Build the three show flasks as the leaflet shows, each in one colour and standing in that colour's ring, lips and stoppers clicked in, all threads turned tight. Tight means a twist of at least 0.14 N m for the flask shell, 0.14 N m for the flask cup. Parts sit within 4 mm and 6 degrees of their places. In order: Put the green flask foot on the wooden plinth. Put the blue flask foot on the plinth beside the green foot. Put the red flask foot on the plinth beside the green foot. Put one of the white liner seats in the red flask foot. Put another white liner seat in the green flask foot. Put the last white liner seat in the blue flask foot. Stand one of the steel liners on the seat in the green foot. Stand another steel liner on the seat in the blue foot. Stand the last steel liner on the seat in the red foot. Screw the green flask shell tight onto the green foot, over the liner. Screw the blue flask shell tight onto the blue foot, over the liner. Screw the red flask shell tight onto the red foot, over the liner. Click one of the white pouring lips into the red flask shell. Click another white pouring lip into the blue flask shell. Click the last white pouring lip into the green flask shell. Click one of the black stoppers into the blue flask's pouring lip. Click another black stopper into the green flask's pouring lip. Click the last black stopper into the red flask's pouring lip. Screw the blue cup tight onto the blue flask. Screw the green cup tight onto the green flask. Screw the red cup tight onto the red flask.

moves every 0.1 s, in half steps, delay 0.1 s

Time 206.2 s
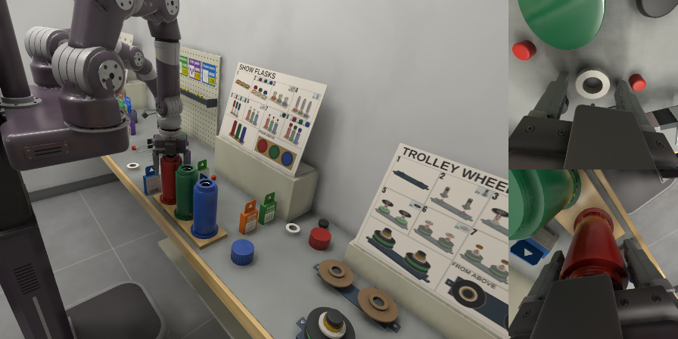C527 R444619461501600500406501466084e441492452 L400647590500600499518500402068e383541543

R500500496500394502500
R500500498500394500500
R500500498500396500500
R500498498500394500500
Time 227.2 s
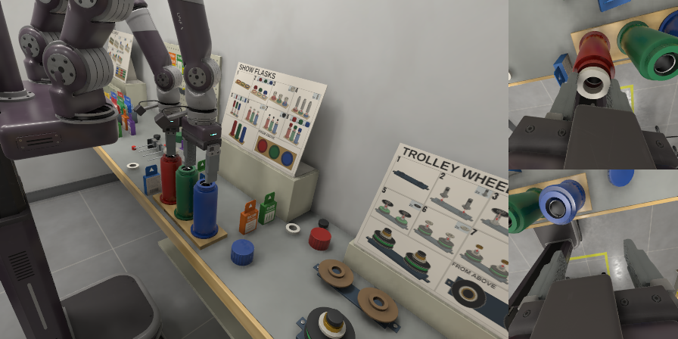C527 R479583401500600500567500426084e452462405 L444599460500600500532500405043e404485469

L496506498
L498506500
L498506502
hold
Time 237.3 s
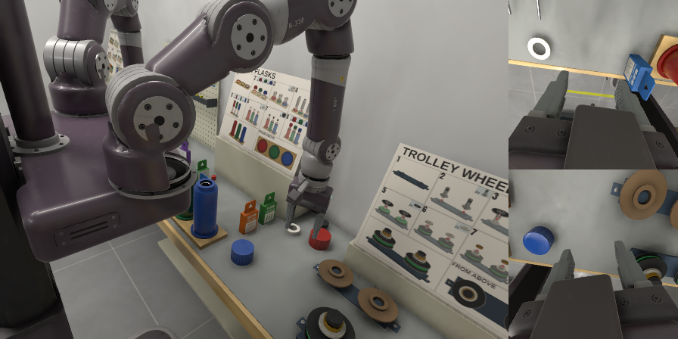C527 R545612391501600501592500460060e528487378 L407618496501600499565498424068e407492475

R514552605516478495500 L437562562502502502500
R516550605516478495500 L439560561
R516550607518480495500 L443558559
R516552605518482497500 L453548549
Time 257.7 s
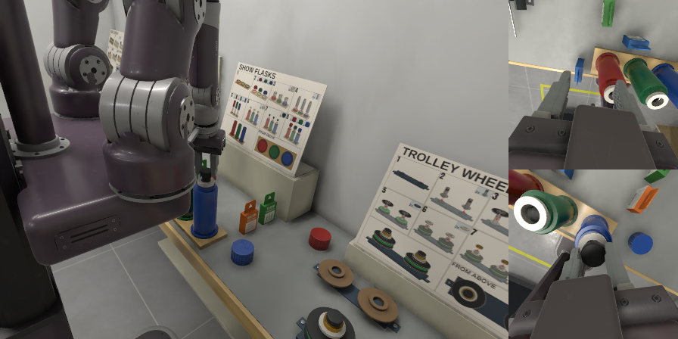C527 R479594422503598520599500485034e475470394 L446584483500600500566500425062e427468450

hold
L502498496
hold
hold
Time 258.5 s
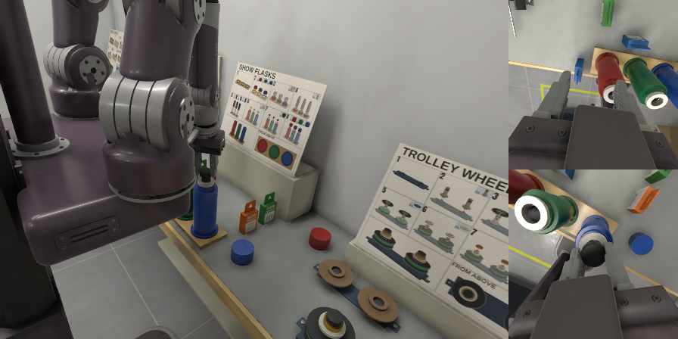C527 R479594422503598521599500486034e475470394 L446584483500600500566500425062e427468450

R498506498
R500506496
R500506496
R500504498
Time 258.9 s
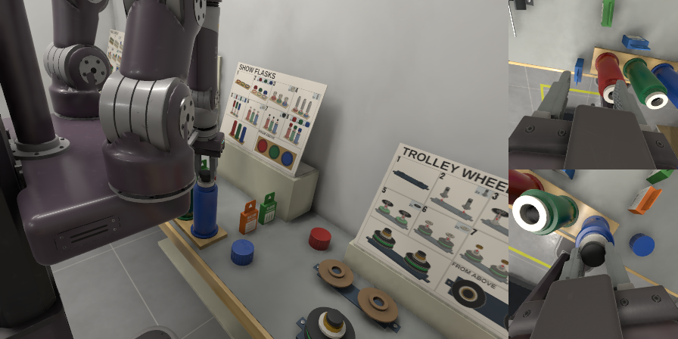C527 R479596422503598521599500486034e475471396 L446584483500600500566500425062e427468450

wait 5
R500498496
hold
hold
hold
R500506498
R500512498
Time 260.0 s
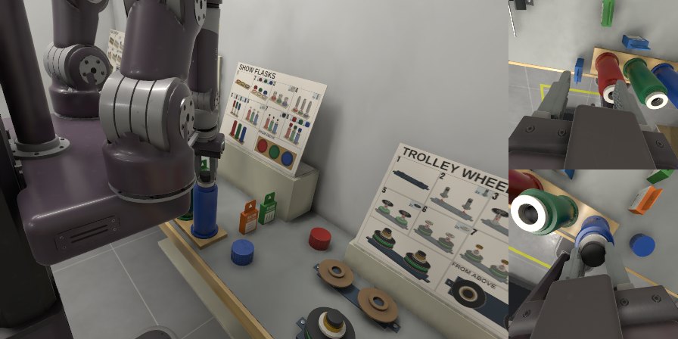C527 R479596422503598521599500486034e475472396 L446584483500600500566500425062e427468450

R500516496
R500514496
R500514496
R500518496
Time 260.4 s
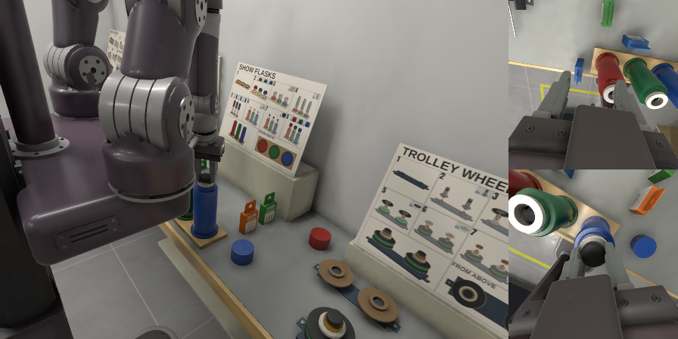C527 R479598422503598522599500486034e476474398 L446583483500600500566500425062e427468450

hold
hold
R502510496
R502502496
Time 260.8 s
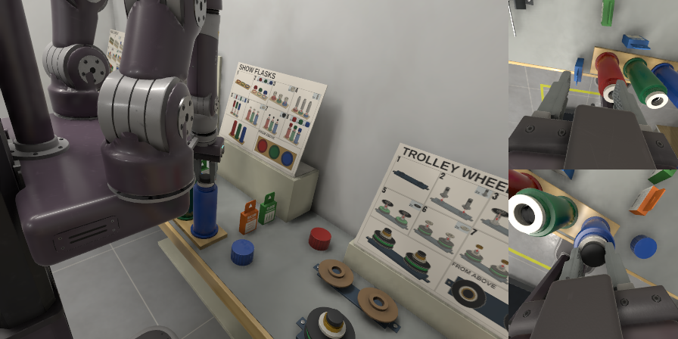C527 R479598422503597522599500486034e476474399 L446584482500600500566500425062e427468450

hold
R500502496
hold
hold
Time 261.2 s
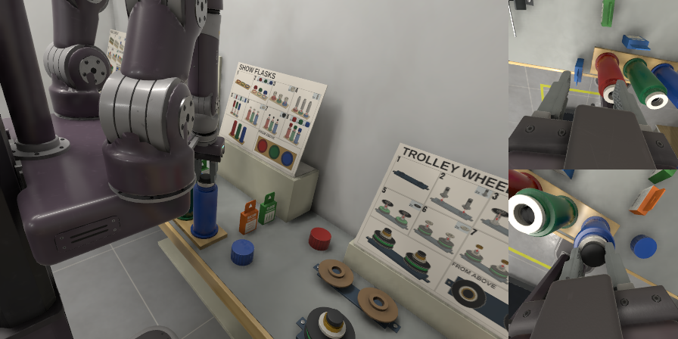C527 R479598422503598522599500486034e476474398 L446584483500600500566500425062e427468450

R500498498500500500500
hold
hold
hold
R500498496500500500516
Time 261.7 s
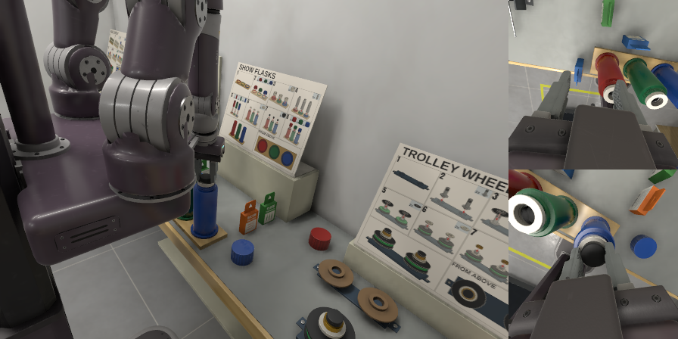C527 R479598422503598522599500486034e476474398 L446583483500600500566500425062e427468450

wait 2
R500500498
R500498498
R506482492498502500500
R513464485496506500500
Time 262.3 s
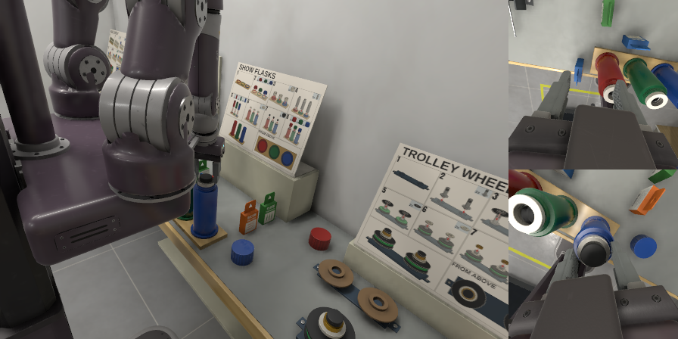C527 R479598422503598521599500486050e476474398 L446584483500600500566500425062e427468450

R530458468494512500500
R550460453490518501500
R565468440488526503500e535474442 Le500500502
R571474436486530505500
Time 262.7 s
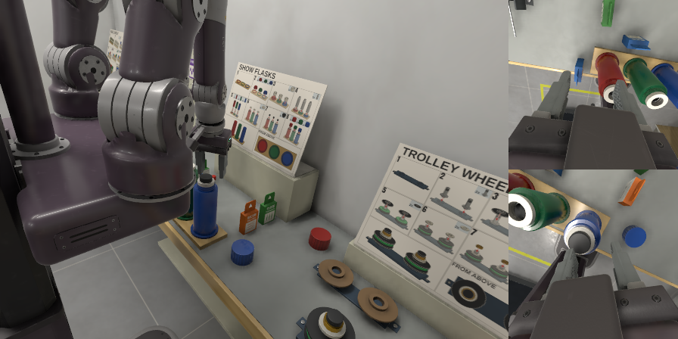C527 R485591417504598517598500478050e479467390 L446584483500600500566500425062e427468450

R572480434486532505500
R573482436488532505500
R569486438488532505500
R563486442488532505500
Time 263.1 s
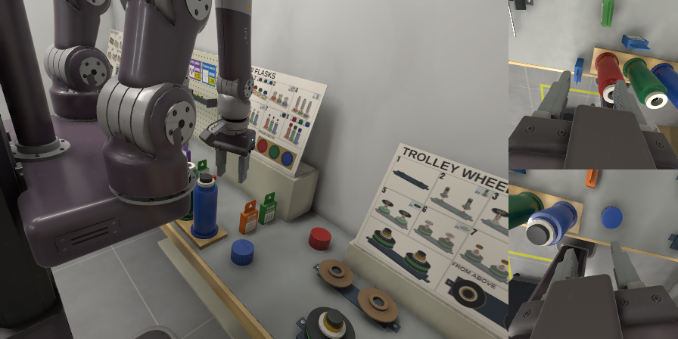C527 R500586404503600508590501457050e487463379 L446583483500600500566500425062e427468450

R552488453488526503500
R538490464492520502500
R521496477494512500500
R507498490
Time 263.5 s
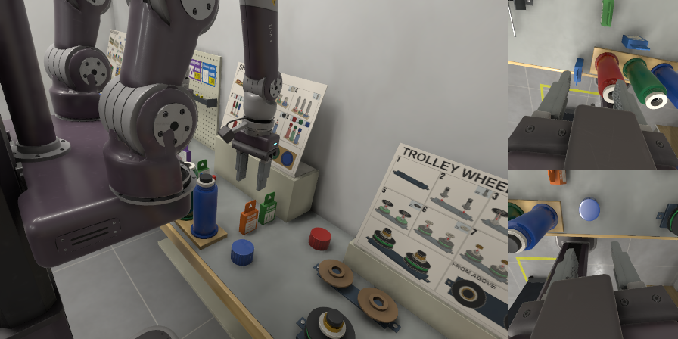C527 R511583395500600501581501441050e493462374 L446583483500600500566500425062e427468450

hold
R500498498500500500500
hold
hold
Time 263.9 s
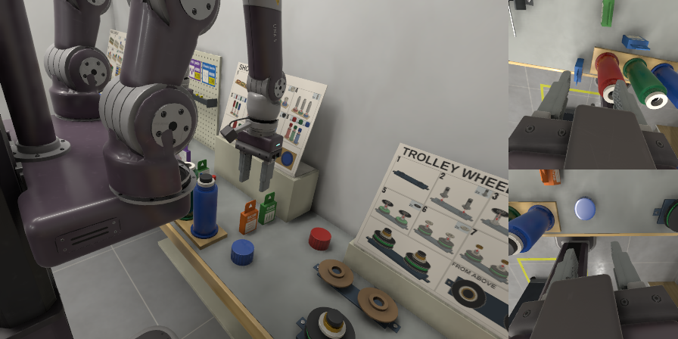C527 R512583394500600500579500439050e494462373 L446583483500600500566500425062e427468450

hold
B500505500
B500514500
B500526500
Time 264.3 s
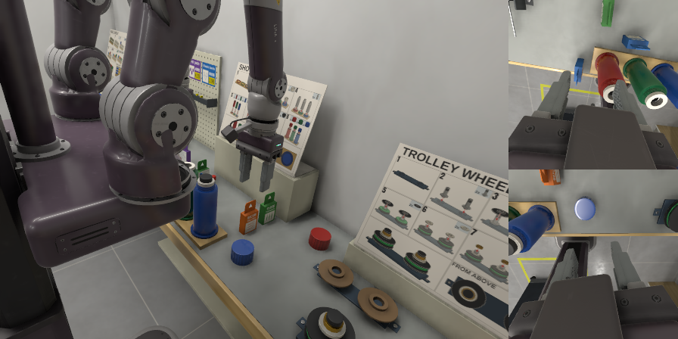C527 R512583394500600500579500439050e493462374 L446583483500600500566500425062e426468451

B500538500
B500548500
B500557500
B500563500
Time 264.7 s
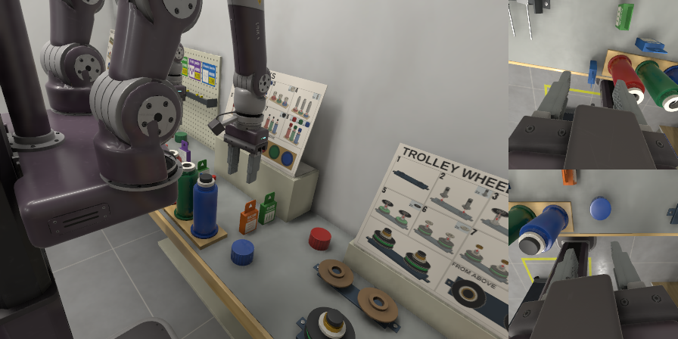C527 R502583404500600500579500439050e483462385 L436583493500600500566500425062e416468462

B500566500
B500567500
B500565500
B500562501
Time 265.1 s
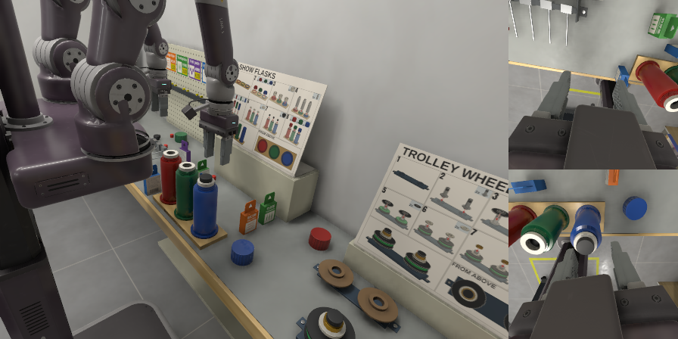C527 R484583425500600500579500439050e466462405 L418584514500600500566500425062e399468482

B500555501
B500547500
B500538500
B500526500
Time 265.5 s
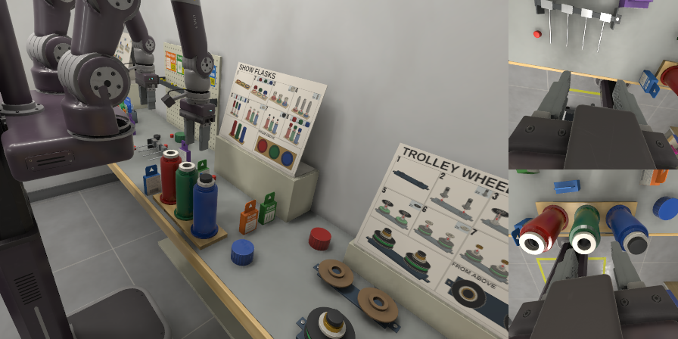C527 R468583443500600499580500439050e450462422 L402584532500600500567500425062e383468499

B500513500
hold
R504500494
hold
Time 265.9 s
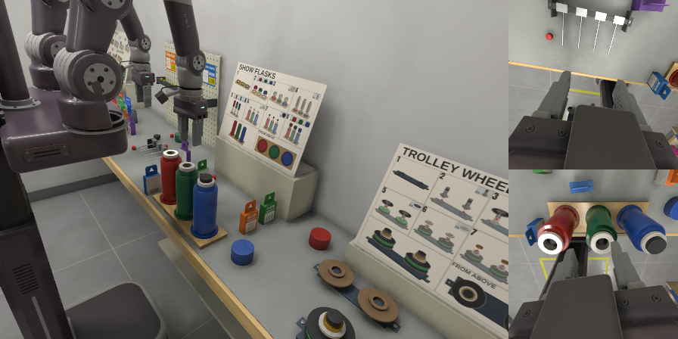C527 R463583448500600499579500439050e445462428 L397584537500600500567500425062e378468504

hold
hold
hold
hold
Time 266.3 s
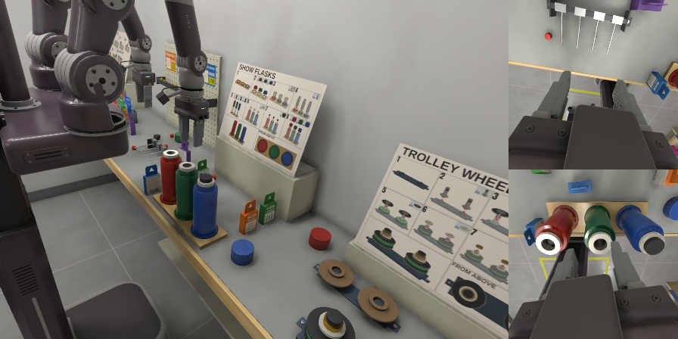C527 R464583448500600500580500439050e445462428 L398584537500600500567500425062e378468504

hold
R515500473500502500500 L497516518500500500494
R529502446 L492534542
R542504426500504500500 L488552565
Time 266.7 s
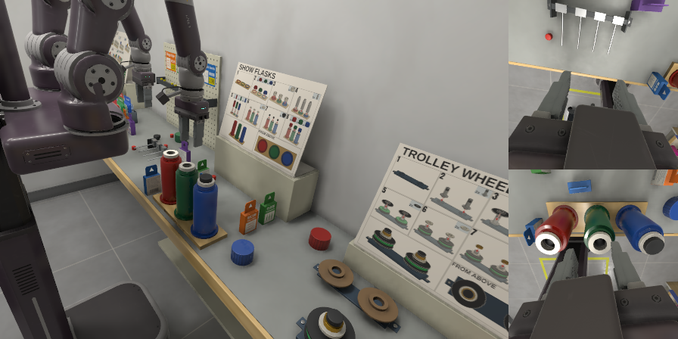C527 R465583446500600500579500439050e446462427 L398585538500600500566500425057e379469506

R549504413500506500500 L488562577
R555506405500506500500 L487568583
R555508401500506498500 L487568583
R555514401498506498500 L485568583
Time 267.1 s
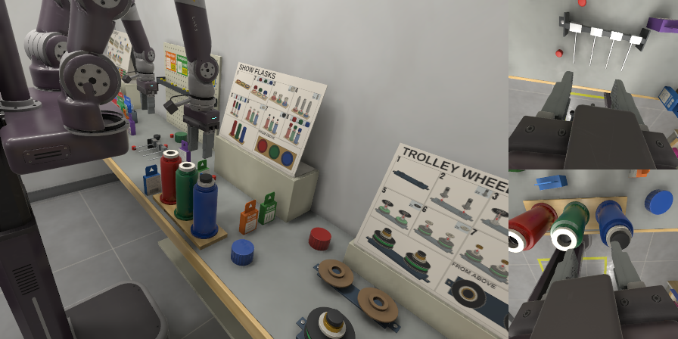C527 R475585430499600501577501436050e453462417 L395597554500600499566499425056e380481521

R555522403498506498500 L485570583
R553530407498506498500 L485568583
R553536409 L487568583
R551542409496504498500 L487568583
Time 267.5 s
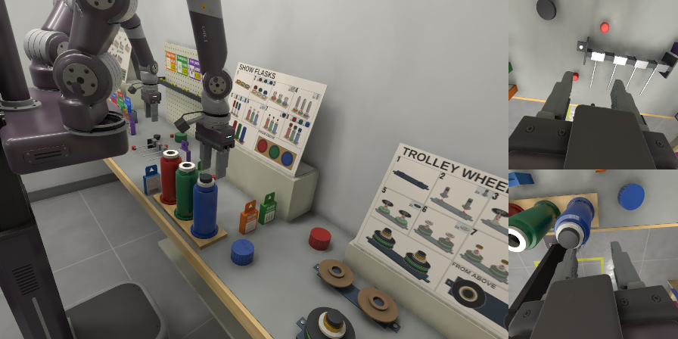C527 R487589410500600502574501433050e463466406 L392612571500600499566499425056e379497534

R549550411496506498500 L485570583
R547556415498506498500 L485570583
R548560417498504500500 L486566581
R546564419498504500500 L490554567
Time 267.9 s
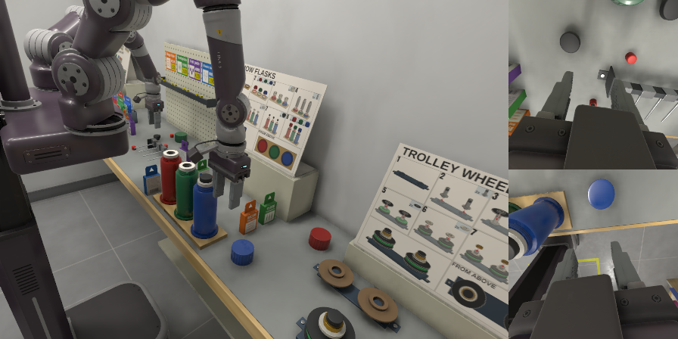C527 R498599392500600501572501430050e475476394 L390627589499600499566499425056e377518544

R544566421498506498500 L491540547
R544568421 L495522524
R544568421498504498500
R542570426500504498500
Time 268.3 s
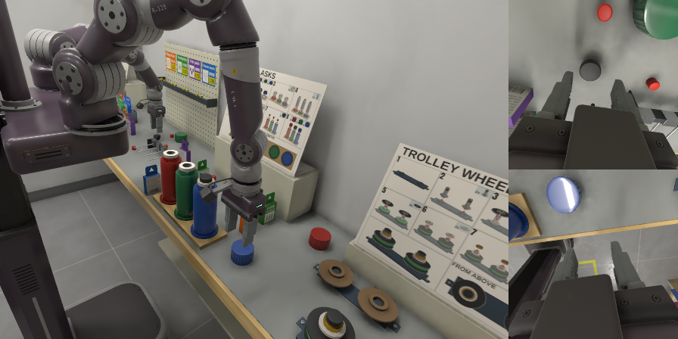C527 R507613376499600501569501428050e484490382 L388636599499600499567500425056e376535547

R538572430500504498500 L498498500
R529564448498504498500
R518548467
R507526484
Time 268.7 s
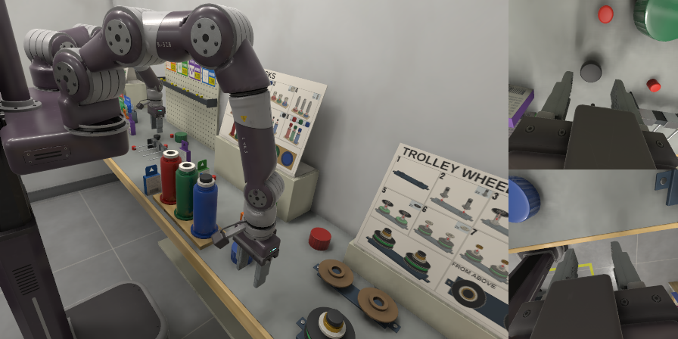C527 R515628362499600501567501426050e489507372 L388635599499600500567500425056e375535547

hold
hold
R498500500
hold
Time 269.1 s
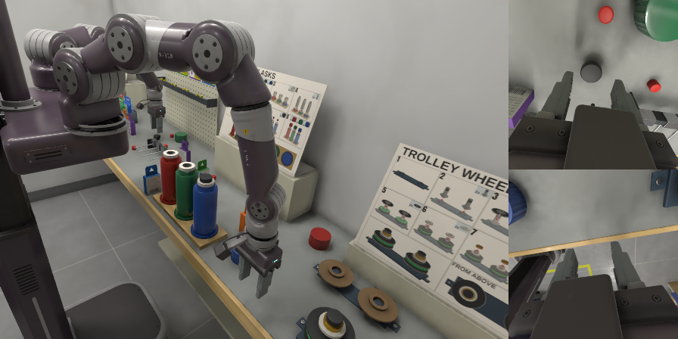C527 R516631360500600500567500426050e490510371 L388636600500600500567500425056e375535547

hold
hold
R498498500 L498498500
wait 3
L496520500
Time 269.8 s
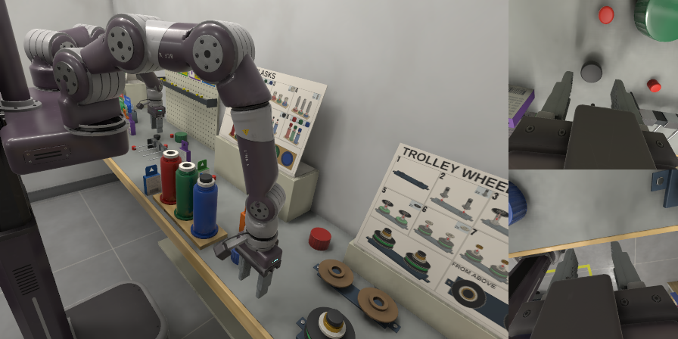C527 R516631360500600500567500426050e490510371 L388635600500600500567500425056e375535547

L496538500
L496546500
L496536502
L496522498
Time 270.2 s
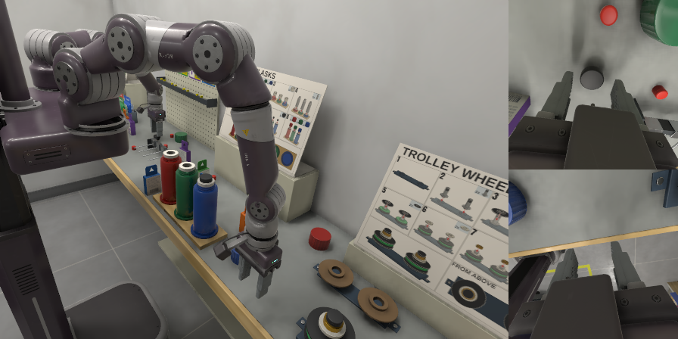C527 R516631360500600500567500426050e490510371 L388642600499600500567500425056e375543546

hold
hold
hold
L498500500500500498468
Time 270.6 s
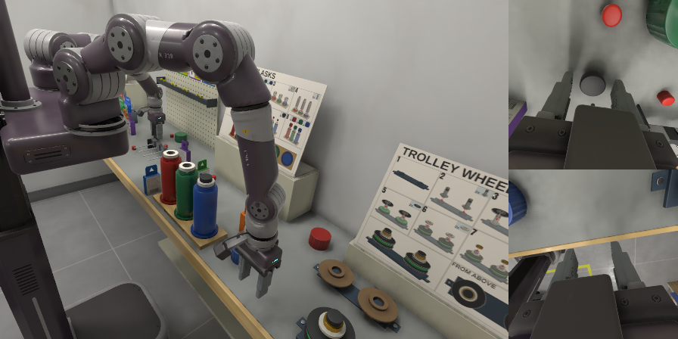C527 R516631360500600500567500426050e490510371 L387645600500600500567500425056e375546546

hold
hold
hold
L500494498
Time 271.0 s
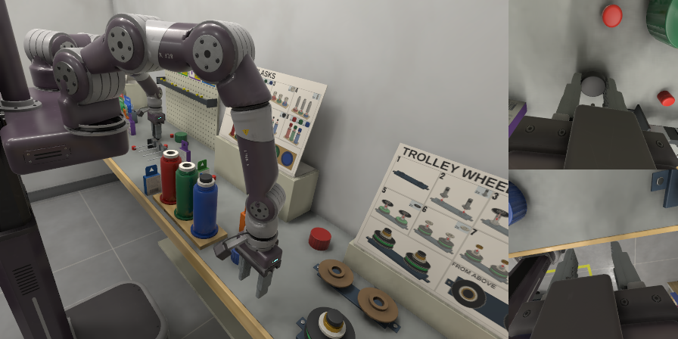C527 R516631360500600500567500426050e490510371 L387645600500600500567500425033e375546546

L502472492
L505446484500502500500
L514430465500504500500
L525428443500506500500
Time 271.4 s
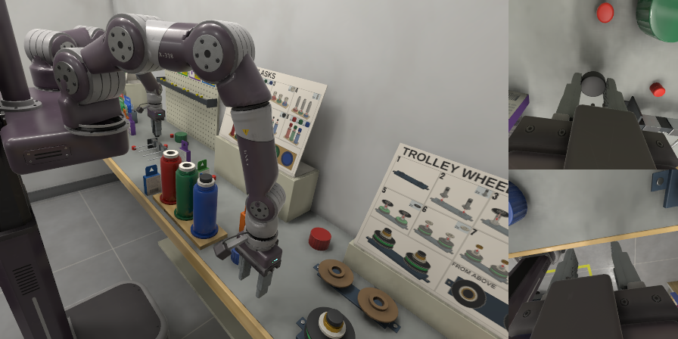C527 R516631360500600500567500426050e490510371 L388638598500600501566500425033e375538547

L534434422498508500500
L539444408498510500500
L543452402498512500500
L545454399498512500500
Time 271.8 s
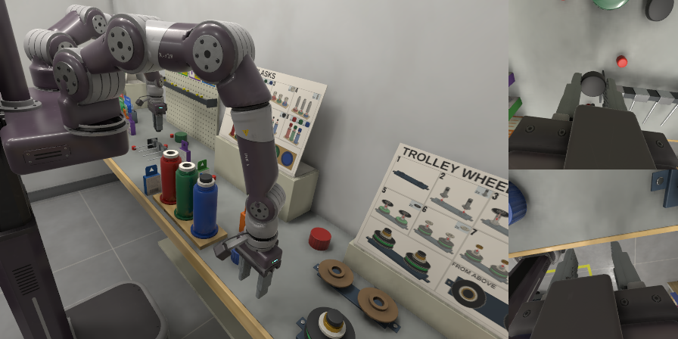C527 R516631360500600500567500426050e490510371 L396625582500600502561501421033e381516542

L545454399496510500500
R498498500 L543456402496510500500
L543456402498510500500
L545456401498510500500
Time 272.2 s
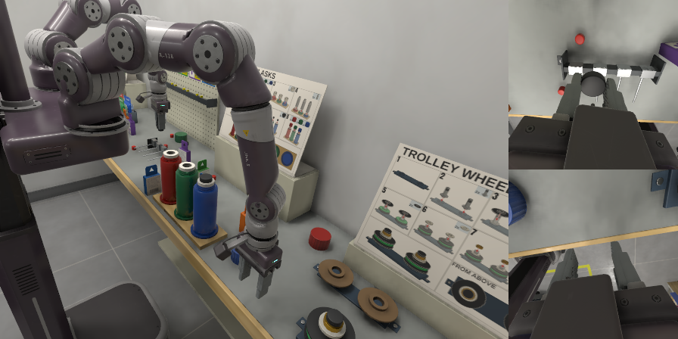C527 R516631360500600500567500426050e490510371 L406616561500600501555501417033e388501531

R498498500 L545456401498512500500
L543456402498512500500
L543456402496510500500
L543456402496510500500
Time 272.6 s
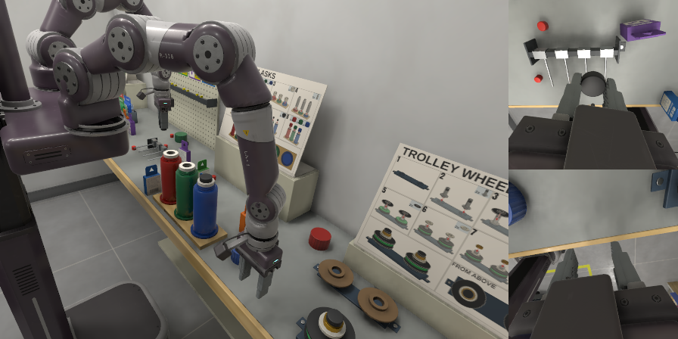C527 R517632360500600500567500426050e490510371 L415607541500600502548502412033e395489518

L543458402498510498500
L543458402498510498500
L545460399498512500500
L545462399498512500500
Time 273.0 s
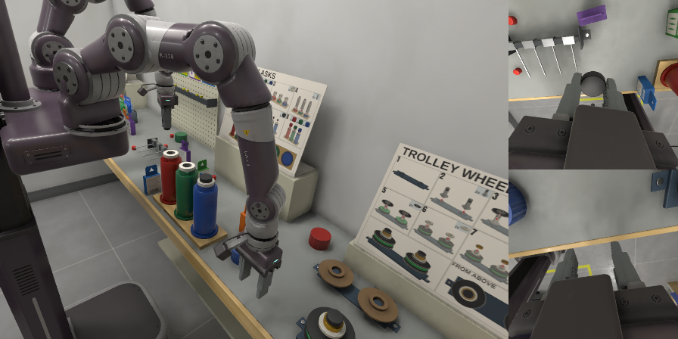C527 R516632360500600500567500426050e490510371 L425599521500600501542501409033e399480503

L545464399498512498500
L545466399496510498500
L545470399496510500500
L544472397498512500500
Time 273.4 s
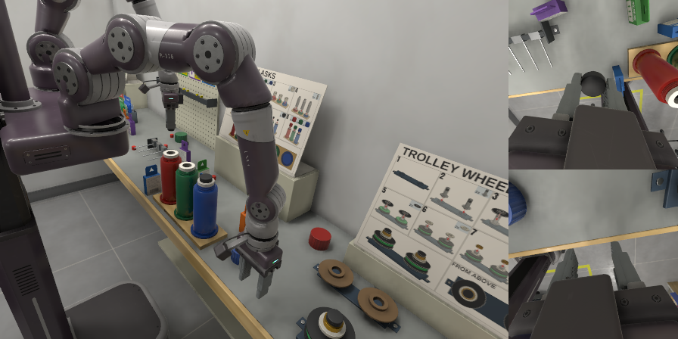C527 R516632360500600500567500426050e490510371 L435591500500600501535501406033e401475488

L546478395498512500500
L546482395496512498500
L548488395496512498500
L548496395498510498500
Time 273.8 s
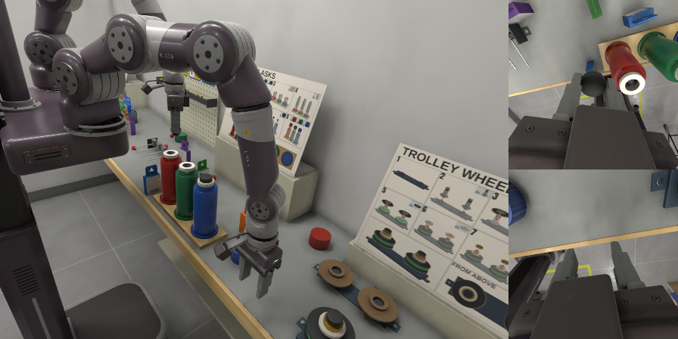C527 R517632360500600500567500426050e490510371 L445587478500600501527501404033e404473476

L546504393498510500500
L546508393498512500500
L546514395498512498500
L545518399498512498500
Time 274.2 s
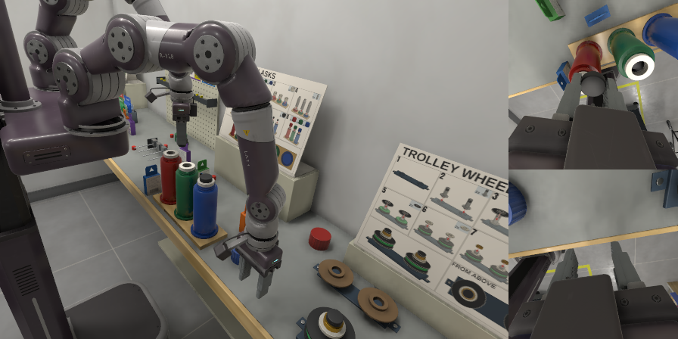C527 R517632360500600500567500426050e490510371 L455588456499600501519501402033e410477464

L534524422498508498500
L523526447498506498500
L511518473
hold
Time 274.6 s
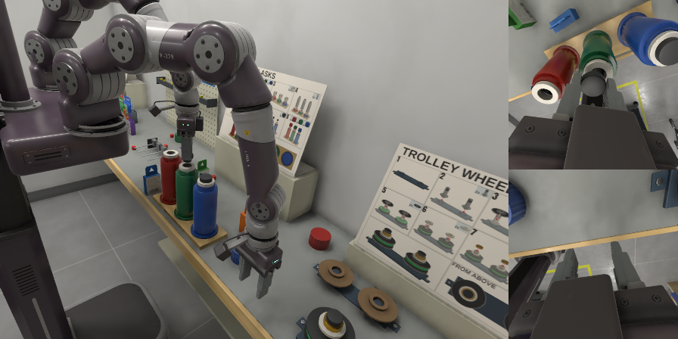C527 R517632360500600500567500426050e490510371 L462594442500600501513501401033e416485455

hold
hold
hold
hold
L496500496
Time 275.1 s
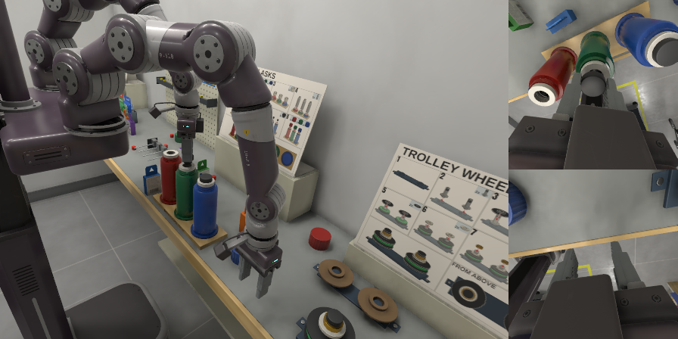C527 R516631360500600500567500426050e490510371 L462594441500600500513500401033e416486454

L496502496
L496502496
L496502496
L496504498
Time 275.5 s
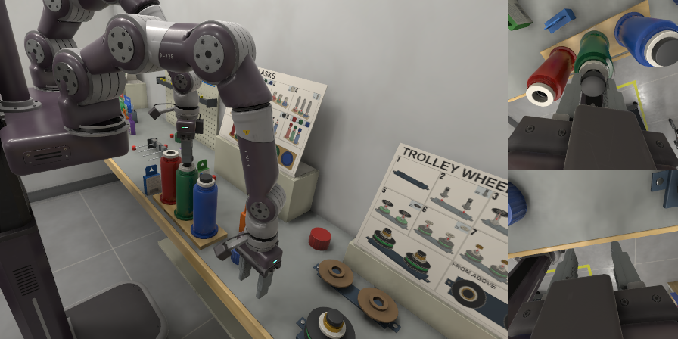C527 R516632360500600500567500426050e490510371 L462594441500600500513500401033e416486454

L496504500
L498506500
L498506500
L498504500
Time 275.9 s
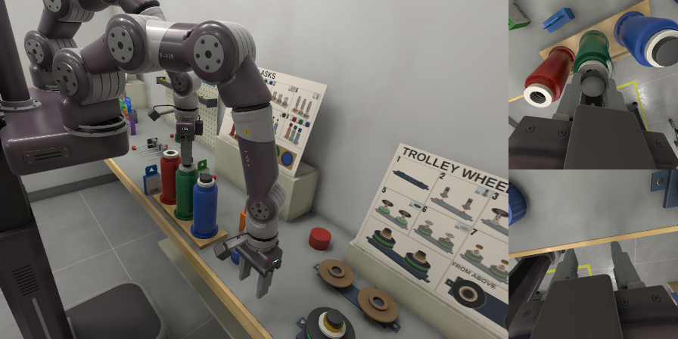C527 R516632360500600500567500426050e490510371 L462596440500600500513500401033e417487453

hold
hold
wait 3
L496498502
hold
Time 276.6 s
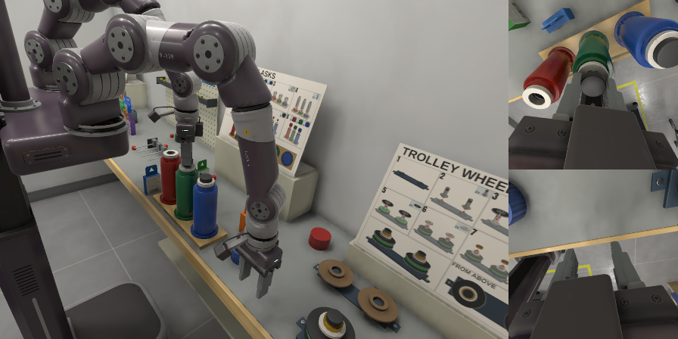C527 R516632360500600500567500426050e490510371 L462596440500600500513500401033e417487453

hold
hold
L496506500
L496512500
L498516500
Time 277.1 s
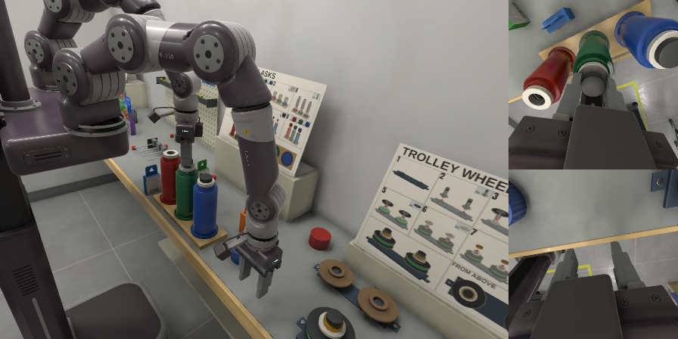C527 R516632360500600500567500426050e490510371 L462597440500600500513500401033e417487453

L498514500
L496514502
L496518502
L496518502
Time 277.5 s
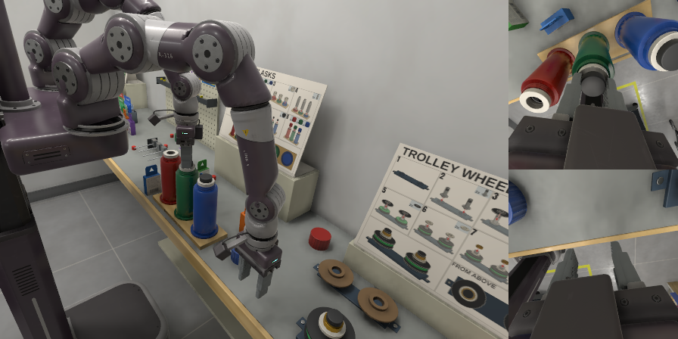C527 R516631360500600500567500426050e490510371 L462599440501600500513500401033e418489453

hold
L496510502
L496502502
hold
hold
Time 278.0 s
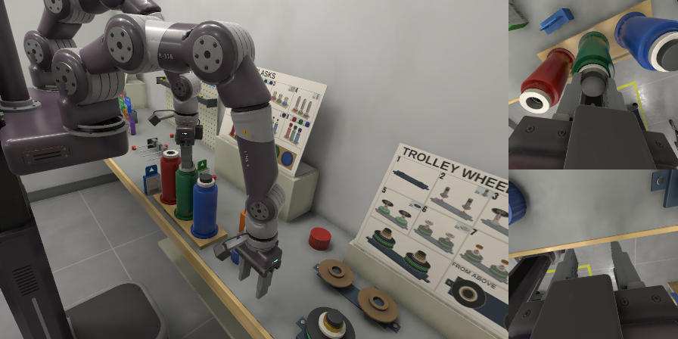C527 R516632360500600500567500426050e490510371 L462599440501600500513500401033e418489453

hold
L496498500
L498498500500500500500
hold
hold
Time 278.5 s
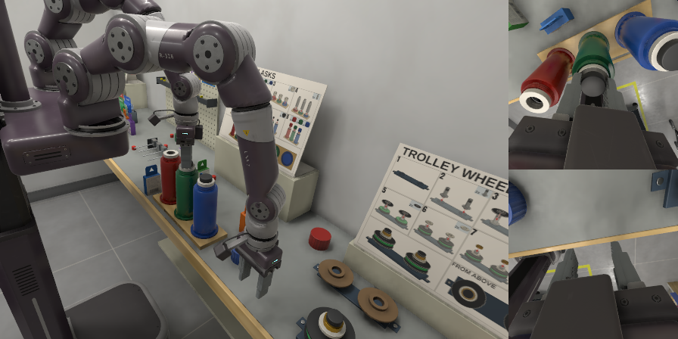C527 R516632360500600500567500426050e490510371 L462599440500600500513500401033e418489453

hold
R498498500500500500534 L496498500500500500522
hold
hold
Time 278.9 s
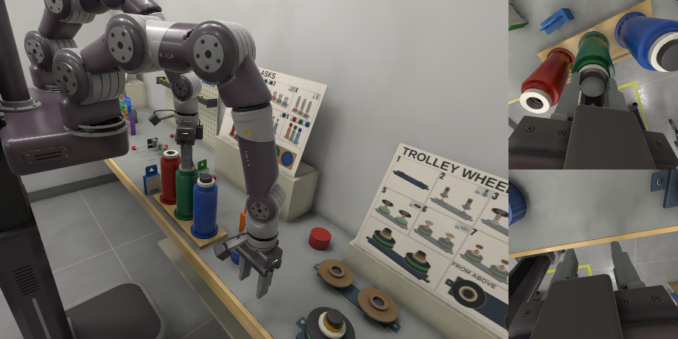C527 R516631360500600500567500426058e490510371 L462599440500600500513500401051e418489453

hold
R496498506 L496494502
R493496526 L494474508500498500500
R491496549 L491456521500494500500
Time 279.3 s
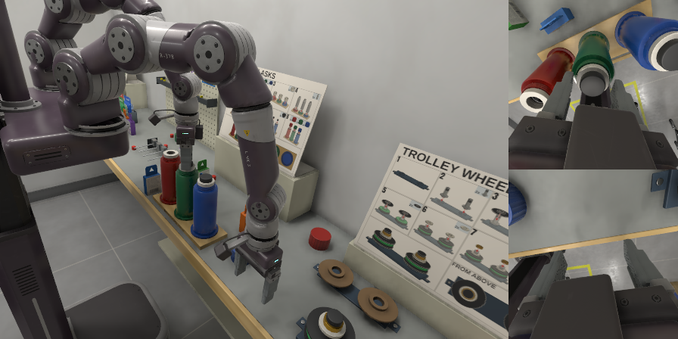C527 R517632361500600500567500426084e490510371 L462598440500600500513500401055e418488453

R488494571500502500500 L486456543500490498500
R485496587 L482470565500484496500
R485496595500502500500 L477486589502476496500
R485498595 L474500604502470498500
